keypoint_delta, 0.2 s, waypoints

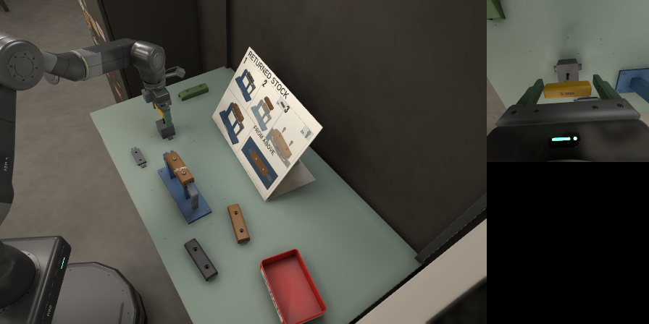R -262 772 828, 0 100 0, 54 0 -84, 98. Base. Camera 865, 2 78 63, 100 -2 0

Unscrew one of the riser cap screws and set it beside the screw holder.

R500493500500500501500500501 B500500500
